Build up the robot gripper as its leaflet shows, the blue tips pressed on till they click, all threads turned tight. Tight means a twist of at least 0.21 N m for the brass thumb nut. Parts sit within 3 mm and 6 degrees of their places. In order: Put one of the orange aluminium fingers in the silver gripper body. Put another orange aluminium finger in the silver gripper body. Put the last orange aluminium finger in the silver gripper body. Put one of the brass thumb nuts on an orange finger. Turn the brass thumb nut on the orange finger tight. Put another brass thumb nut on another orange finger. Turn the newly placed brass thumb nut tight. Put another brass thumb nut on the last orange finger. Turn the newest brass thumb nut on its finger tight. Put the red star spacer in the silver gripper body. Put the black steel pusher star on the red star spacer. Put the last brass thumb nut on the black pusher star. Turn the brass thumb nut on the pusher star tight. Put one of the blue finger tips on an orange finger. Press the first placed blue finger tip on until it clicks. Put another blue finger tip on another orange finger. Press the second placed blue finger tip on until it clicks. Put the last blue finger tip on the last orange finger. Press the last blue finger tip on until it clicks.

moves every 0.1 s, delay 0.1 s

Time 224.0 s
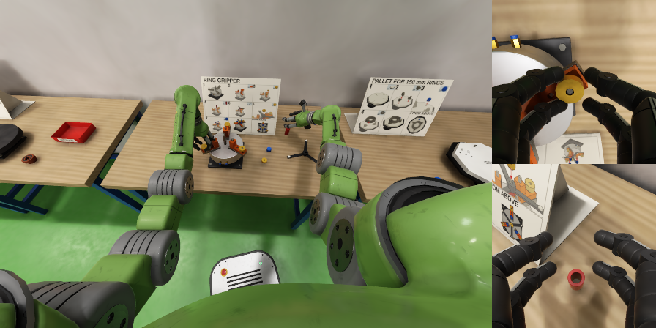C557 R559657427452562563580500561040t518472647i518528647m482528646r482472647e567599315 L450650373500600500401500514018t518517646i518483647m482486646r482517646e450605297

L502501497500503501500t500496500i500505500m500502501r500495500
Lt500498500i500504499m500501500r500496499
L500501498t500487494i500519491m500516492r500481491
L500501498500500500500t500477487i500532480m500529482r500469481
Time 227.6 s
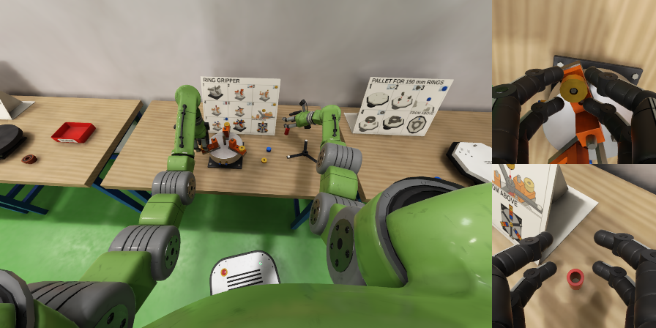C557 R559657427452562563580500561040t518472647i518528647m482528646r482472647e567599315 L450649373500600500488499599020t519518647i518482647m482482647r482518646e450608298

L499499498500462499500
L498498499500461500500
L499499498500461500500
L500500498500463500500t500497500i500503500m500503500r500497500
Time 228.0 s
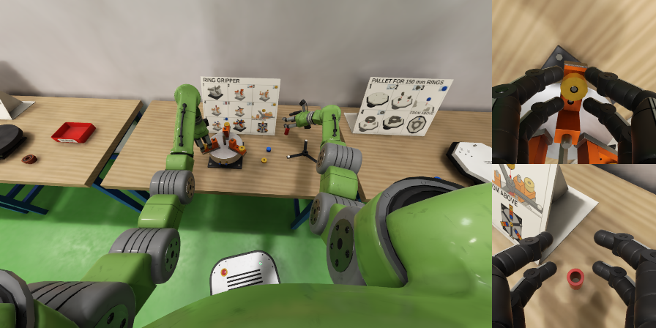C557 R559657427452562563580500561040t518472647i518528647m482528646r482472647e567599316 L450648373500600500438500579020t519518647i518482647m482482647r482518646e450606298

L500503498500469500500t500495500i500505500m500505500r500495500
L499505498500478500500t500495500i500505500m500505500
L499504498500488500500t500495500i500505500m500505500r500495500
L499501499t500498500i500502500m500502500r500498500
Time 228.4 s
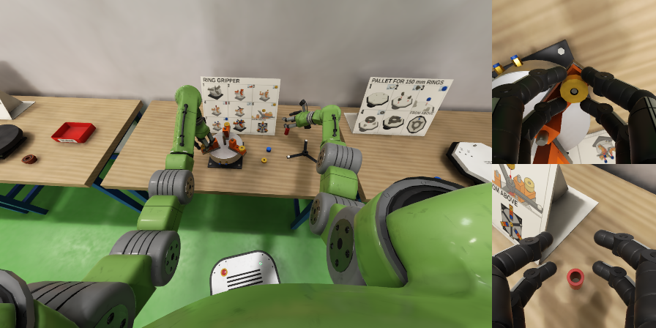C557 R559657427452562563580500561040t518472647i518528647m482528646r482472647e567599316 L450650373500600500410500543012t519513647i518486647m482486647r482514647e450605297

Lt500494497i500510496m500510496r500490496
Lt500487493i500520490m500520490r500480490
Li500518491r500482491
Lt500492496i500514493m500514493r500486493
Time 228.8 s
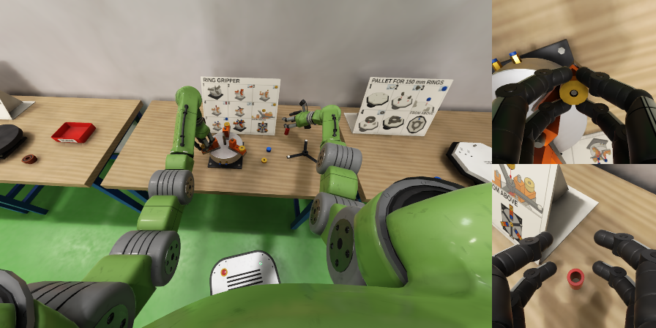C557 R559657427452562563580500561040t518472647i518528647m482528646r482472647e567599316 L450650373500600500408500539000t519508645i518491645m482492645r482509645e450605297

Lt499492496i500515492m500514493r500485493
L499498498500504500500m500515492
L499498498500521500500t499491496i500516492
L499498498500540500500r500484492
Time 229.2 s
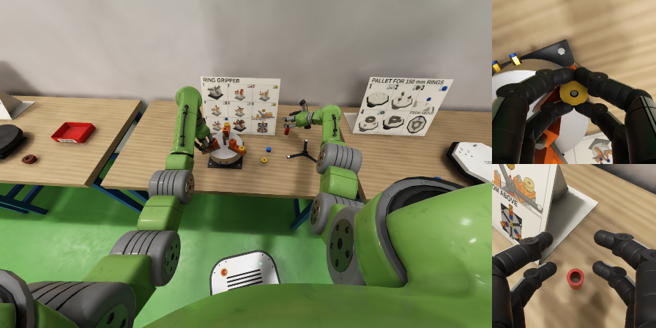C557 R559657427452562563580500561040t518472647i518528647m482528646r482472647e567599315 L450651373500600500411500545000t519507644i518492644m482493644r482508645e450605297

L499498498500549500500t499490495i500517491m500516491r500483491
L499498498500552500500t499489494i500519490m500519490r500480490
L499498498501552500500t499487493i500522488m500521488r500478488
L499498498501548500500i500522487m500522488r500478487
